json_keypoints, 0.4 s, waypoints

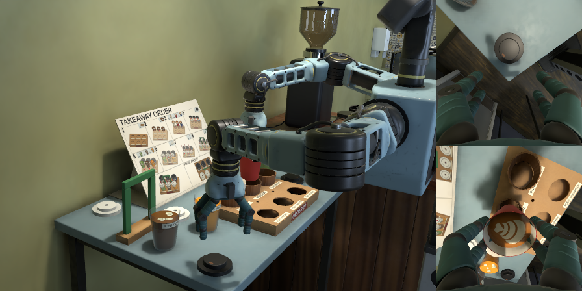R 494 -30 172, 0 0 -100, -94 -34 0, 62, tips 19 -38 131, 19 40 131, -19 40 131, -19 -39 131. L 331 387 130, 0 0 -100, -64 -77 0, 85, tips 19 51 131, 19 -50 131, -19 -51 131, -19 50 131. Base. Camera -150 1172 612, 51 -80 -30, -84 -55 4
{"right": {"points": [493.8, -29.8, 291.8, 533.2, -15.9, 172.0, 455.6, -43.8, 171.6], "thumb": [19.2, -38.4, 130.7], "index": [18.6, 40.2, 131.4], "middle": [-18.6, 39.6, 131.2], "ring": [-18.6, -39.0, 131.2]}, "left": {"points": [331.7, 387.2, 250.5, 298.1, 346.3, 130.7, 364.8, 427.2, 130.3], "thumb": [18.6, 50.7, 130.6], "index": [18.6, -50.4, 131.2], "middle": [-18.6, -50.8, 131.3], "ring": [-18.6, 50.5, 131.2]}, "base": [0.0, 0.0, 0.000]}

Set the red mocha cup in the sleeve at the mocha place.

{"right": {"points": [496.0, -28.9, 248.2, 526.7, -19.2, 127.7, 462.3, -40.2, 128.7], "thumb": [19.1, -31.7, 130.2], "index": [18.6, 28.4, 130.6], "middle": [-18.6, 29.9, 130.6], "ring": [-18.6, -28.1, 130.4]}, "left": {"points": [331.6, 387.0, 250.5, 298.0, 346.1, 130.7, 364.8, 427.1, 130.3], "thumb": [18.6, 51.3, 130.6], "index": [18.6, -50.8, 131.2], "middle": [-18.6, -52.0, 131.2], "ring": [-18.6, 51.7, 131.1]}, "base": [0.2, -0.1, 0.000]}
